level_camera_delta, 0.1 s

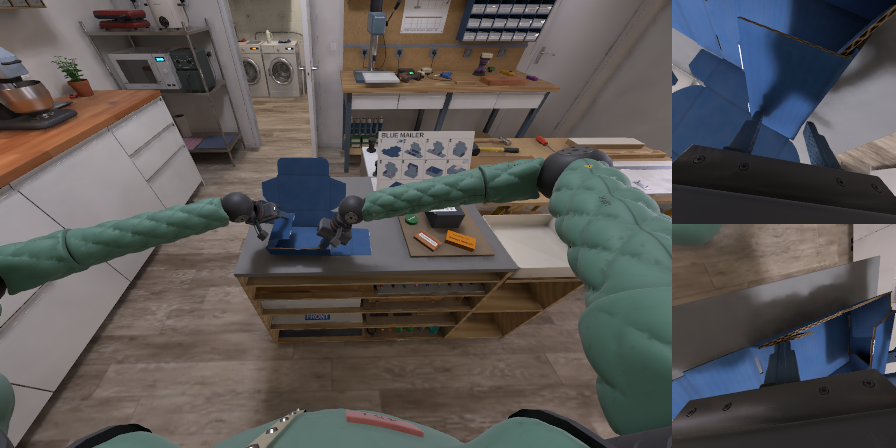R -52 634 511, -50 87 0, -87 -50 -1, 0. L -214 583 606, 34 76 56, -92 39 3, 57. Base. Camera 1429, 0 71 71, 100 0 0

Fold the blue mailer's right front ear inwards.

R501500510501500501500 L499504501499500501499 B500500500
